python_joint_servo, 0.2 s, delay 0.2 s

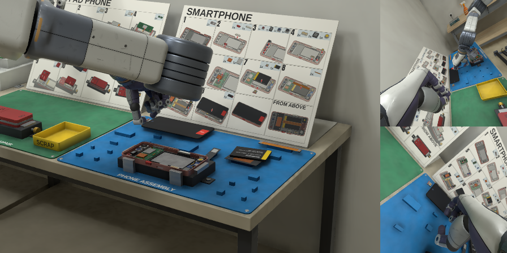R joints 59 48 -75 100 29 -76 64, 599 -274 51, -2 -20 -98, 98 -18 2, 14, tips 17 27 107, 17 68 108, 6 43 73, -10 40 65, -22 40 58. L joints 79 8 -47 41 -86 86 121, 675 9 265, -5 -20 -98, -3 98 -20, 0, tips 14 -39 123, 22 -48 125, 4 -49 124, -12 -51 122, -28 -53 110. Torso joints 726. Base. Camera -652 -806 561, 88 31 -36, 32 -95 -1
right.servo_j([1.021, 0.833, -1.314, 1.739, 0.503, -1.329, 1.113])
right.gripper.move(0.014)
right.move_thumb(0.017, 0.027, 0.107)
right.move_index(0.017, 0.068, 0.108)
right.move_middle(0.006, 0.043, 0.073)
right.move_ring(-0.010, 0.040, 0.065)
right.move_little(-0.022, 0.040, 0.058)
left.servo_j([1.384, 0.135, -0.816, 0.714, -1.493, 1.505, 2.104])
left.gripper.move(0.000)
left.move_thumb(0.014, -0.039, 0.123)
left.move_index(0.022, -0.048, 0.125)
left.move_middle(0.004, -0.049, 0.124)
left.move_ring(-0.012, -0.051, 0.122)
left.move_little(-0.028, -0.053, 0.110)
torso.move(0.726)
base.move(0.000, 0.000, 0.000)

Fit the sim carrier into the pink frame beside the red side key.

right.servo_j([1.131, 0.515, -1.384, 1.301, 0.472, -1.306, 0.930])
right.gripper.move(0.013)
right.move_thumb(0.017, 0.026, 0.106)
right.move_index(0.018, 0.068, 0.107)
right.move_middle(0.006, 0.043, 0.075)
right.move_ring(-0.010, 0.041, 0.066)
right.move_little(-0.022, 0.039, 0.060)
left.servo_j([1.384, 0.136, -0.815, 0.715, -1.493, 1.505, 2.105])
left.move_thumb(0.014, -0.042, 0.122)
left.move_index(0.022, -0.050, 0.125)
left.move_little(-0.028, -0.052, 0.110)
